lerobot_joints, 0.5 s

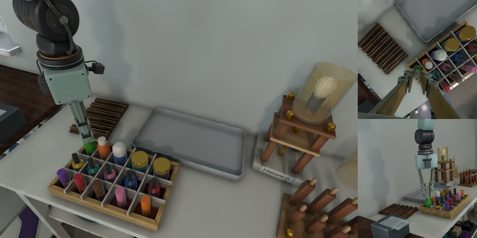R joints -18 36 123 2 20 26, 627 203 119, 1 1 -100, -17 -99 -1, 22. Torso joints 76. Base. Camera 556 -288 589, 50 55 -67, 79 -61 9
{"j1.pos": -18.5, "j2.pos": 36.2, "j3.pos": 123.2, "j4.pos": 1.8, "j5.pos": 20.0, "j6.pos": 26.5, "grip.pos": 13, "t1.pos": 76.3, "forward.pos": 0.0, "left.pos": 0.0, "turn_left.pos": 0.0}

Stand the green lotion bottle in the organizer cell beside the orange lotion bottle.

{"j1.pos": -18.5, "j2.pos": 36.3, "j3.pos": 123.1, "j4.pos": 1.8, "j5.pos": 20.0, "j6.pos": 26.5, "grip.pos": 21, "t1.pos": 76.3, "forward.pos": 0.1, "left.pos": -0.1, "turn_left.pos": 0.0}
